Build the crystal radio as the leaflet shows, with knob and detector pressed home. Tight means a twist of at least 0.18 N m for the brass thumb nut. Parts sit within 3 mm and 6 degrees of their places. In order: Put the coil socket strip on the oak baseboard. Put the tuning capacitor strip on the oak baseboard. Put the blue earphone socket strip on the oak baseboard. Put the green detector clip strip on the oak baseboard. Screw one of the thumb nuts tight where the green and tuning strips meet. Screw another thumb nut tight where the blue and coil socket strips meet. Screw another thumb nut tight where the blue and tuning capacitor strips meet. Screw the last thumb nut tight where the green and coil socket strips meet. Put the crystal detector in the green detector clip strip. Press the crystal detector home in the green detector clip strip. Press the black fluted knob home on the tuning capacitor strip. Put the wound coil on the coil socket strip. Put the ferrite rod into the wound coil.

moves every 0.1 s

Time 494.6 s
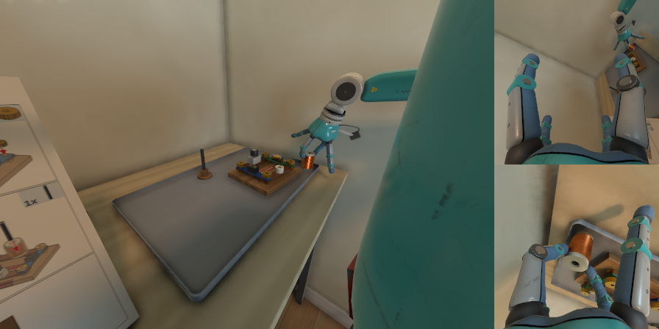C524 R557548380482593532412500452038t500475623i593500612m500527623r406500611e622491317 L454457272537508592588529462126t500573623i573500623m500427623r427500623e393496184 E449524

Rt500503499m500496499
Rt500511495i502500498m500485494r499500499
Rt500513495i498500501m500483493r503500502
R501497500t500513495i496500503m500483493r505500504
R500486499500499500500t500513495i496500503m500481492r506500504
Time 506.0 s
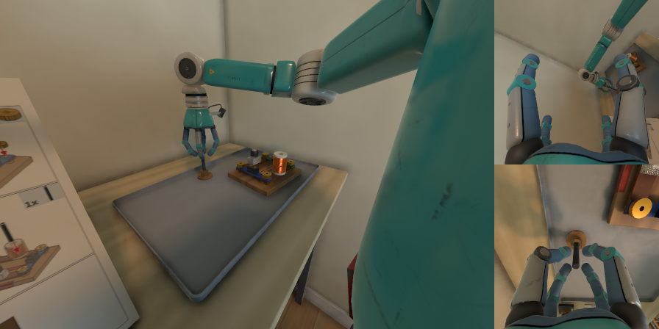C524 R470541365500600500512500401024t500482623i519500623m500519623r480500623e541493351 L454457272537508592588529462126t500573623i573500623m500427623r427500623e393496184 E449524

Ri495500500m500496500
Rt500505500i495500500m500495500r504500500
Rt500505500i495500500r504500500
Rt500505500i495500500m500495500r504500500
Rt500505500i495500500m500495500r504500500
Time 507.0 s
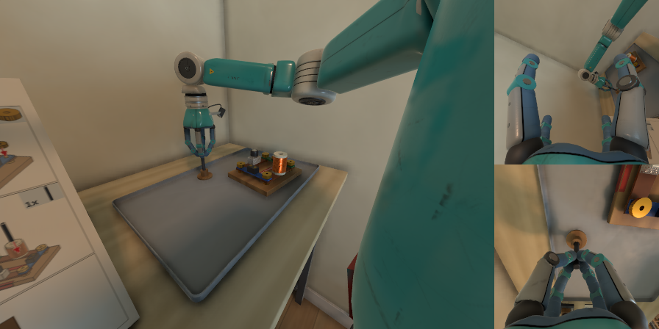C524 R470541365500600500512500401007t500491623i509500624m500511624r488500624e541493352 L454457272537508592588529462126t500573623i573500623m500427623r427500623e393496184 E449524

Rt500511494i486500490m500484491r513500491
Rt500513493i483500489m500482490r516500490
R501492500
R501481499
R506473498t500511494
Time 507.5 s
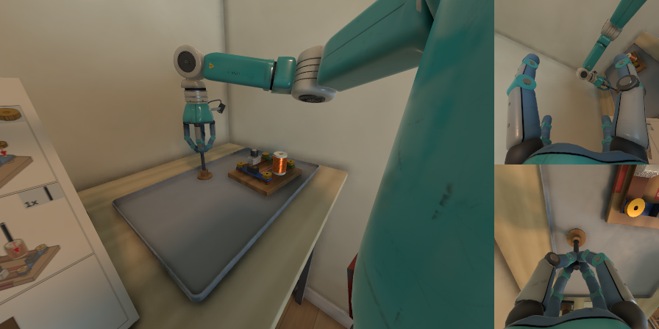C524 R471537365500600500512500401004t500493623i507500623m500510623r489500623e541492352 L454457272537508592588529462126t500573623i573500623m500427623r427500623e393496183 E449524

R517471496
R528474495
R536479494
R540484493
R542486493
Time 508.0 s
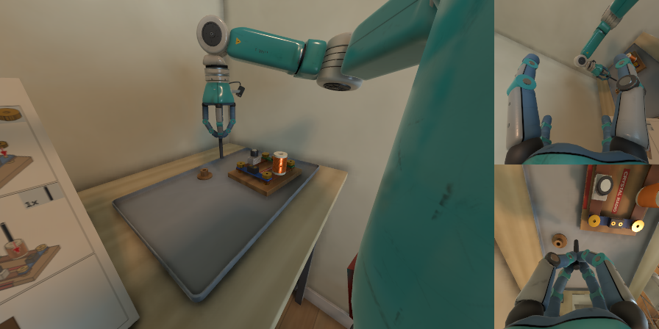C524 R488526363500600500512500401004t500492623i507500623m500510623r489500623e556486354 L454457272538508592588529462126t500573623i573500623m500427623r427500623e393496184 E449524

R543487493
R544488492
R545489492
R544489492
R543489493
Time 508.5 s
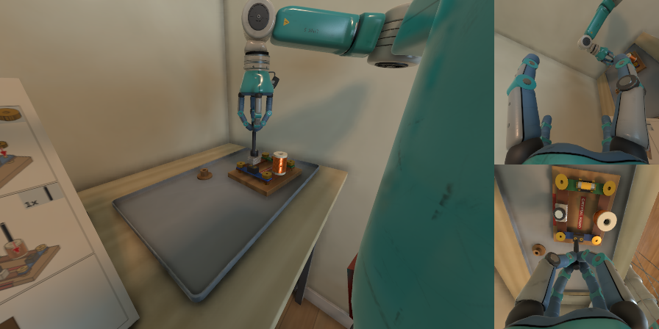C524 R511520359500600500512500401004t500492623i507500623m500510623r489500623e580475350 L454457272538508592588529462126t500573623i573500623m500427623r427500623e393496183 E449524

R542490493
R536493494
R527497495
R517500497
R508500499
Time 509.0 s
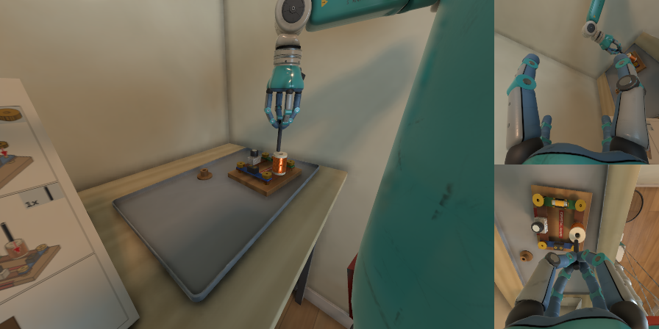C524 R526518356500600500512500401004t500492623i507500623m500510623r489500623e596455340 L454457272537508592588529462126t500573623i573500623m500427623r427500623e393496184 E449524

hold
hold
hold
R502499501501500500500
R504499503501500499500
R505499503
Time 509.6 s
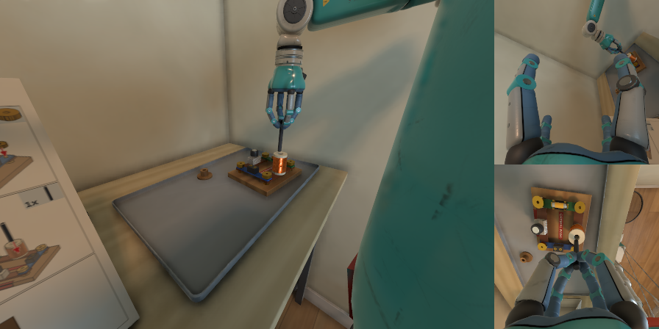C524 R527519357500600501512501401004t500492623i507500623m500510623r489500623e596453339 L454457272537508592588529462126t500573623i573500623m500427623r427500623e393496184 E449524

R504499503501500499500i485500491m499483490
R503501502
R502503501
R501504500
R500504500
